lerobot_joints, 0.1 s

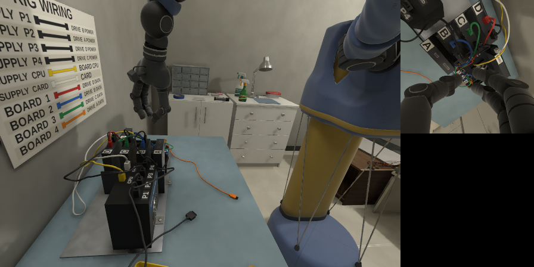R joints 116 33 90 95 58 23 -101, 226 -1012 1041, -22 -14 -97, -56 -80 24, 16, tips 0 -20 177, 15 19 178, -15 18 178. Torso joints 684. Base. Camera 787 -902 1231, -91 9 -41, 7 100 7
{"j1.pos": 115.9, "j2.pos": 32.5, "j3.pos": 90.0, "j4.pos": 95.0, "j5.pos": 57.6, "j6.pos": 23.3, "j7.pos": -100.7, "grip.pos": 11, "thumb_x.pos": 0.0, "thumb_y.pos": -20.1, "thumb_z.pos": 176.8, "index_x.pos": 15.2, "index_y.pos": 18.8, "index_z.pos": 177.9, "middle_x.pos": -15.2, "middle_y.pos": 18.4, "middle_z.pos": 178.2, "t1.pos": 684.4, "forward.pos": 0.0, "left.pos": 0.0, "turn_left.pos": 0.0}

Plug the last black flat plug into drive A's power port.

{"j1.pos": 116.2, "j2.pos": 29.3, "j3.pos": 88.3, "j4.pos": 99.7, "j5.pos": 59.0, "j6.pos": 23.0, "j7.pos": -102.2, "grip.pos": 11, "thumb_x.pos": 0.0, "thumb_y.pos": -20.6, "thumb_z.pos": 177.0, "index_x.pos": 15.2, "index_y.pos": 18.6, "index_z.pos": 177.9, "middle_x.pos": -15.2, "middle_y.pos": 18.8, "middle_z.pos": 178.4, "t1.pos": 684.4, "forward.pos": 0.0, "left.pos": 0.0, "turn_left.pos": 0.0}
